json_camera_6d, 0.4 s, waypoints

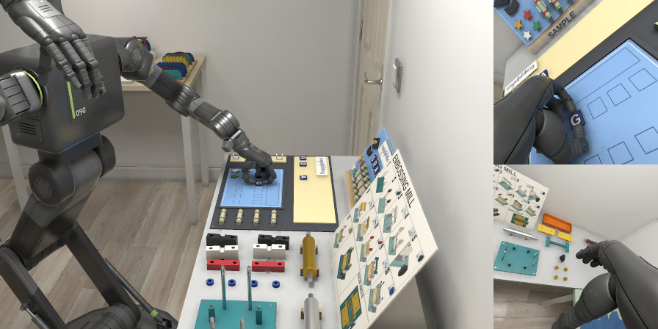R -288 -132 900, 2 90 44, 89 18 -41, 96, tips 15 -12 123, 21 106 124, 4 106 125, -13 107 122, -28 104 102. L 40 64 1738, 2 90 44, -100 -2 8, 10, tips 17 -29 107, 18 -63 108, 7 -45 62, -10 -43 56, -22 -42 51. Base. Camera 818, -2 -90 -44
{"right": {"position": [-0.288, -0.132, 0.900], "rotation": [0.451, -0.401, 0.798, 0.893, 0.184, -0.412], "gripper": 0.096, "thumb": [0.015, -0.012, 0.123], "index": [0.021, 0.106, 0.124], "middle": [0.004, 0.106, 0.125], "ring": [-0.013, 0.107, 0.122], "little": [-0.028, 0.104, 0.102]}, "left": {"position": [0.040, 0.064, 1.738], "rotation": [-0.084, 0.435, -0.896, -0.996, -0.019, 0.084], "gripper": 0.010, "thumb": [0.017, -0.029, 0.107], "index": [0.018, -0.063, 0.108], "middle": [0.007, -0.045, 0.062], "ring": [-0.010, -0.043, 0.056], "little": [-0.022, -0.042, 0.051]}, "base": [0.000, 0.000, 0.000]}

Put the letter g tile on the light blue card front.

{"right": {"position": [-0.289, -0.132, 0.900], "rotation": [0.451, -0.400, 0.798, 0.893, 0.184, -0.412], "gripper": 0.096, "thumb": [0.015, -0.012, 0.123], "index": [0.021, 0.106, 0.124], "middle": [0.004, 0.106, 0.125], "ring": [-0.013, 0.107, 0.122], "little": [-0.028, 0.104, 0.102]}, "left": {"position": [0.040, 0.065, 1.739], "rotation": [-0.084, 0.436, -0.896, -0.996, -0.020, 0.084], "gripper": 0.011, "thumb": [0.018, -0.028, 0.108], "index": [0.018, -0.064, 0.108], "middle": [0.007, -0.045, 0.062], "ring": [-0.010, -0.043, 0.055], "little": [-0.022, -0.042, 0.051]}, "base": [0.000, 0.000, 0.000]}
